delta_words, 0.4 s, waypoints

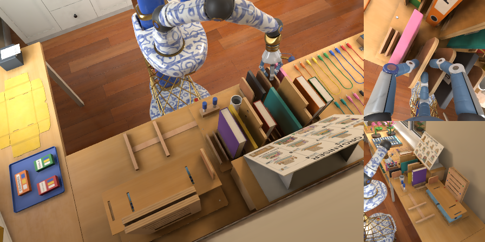R 353 1036 718, 13 94 -31, -91 -1 -41, 26, tips 0 -21 147, 18 11 146, -18 11 147. Base. Camera 1129, -8 90 42, 100 9 0

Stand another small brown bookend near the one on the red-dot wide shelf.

R right 0 close 11t500507498i493495497m508495497 B500500500
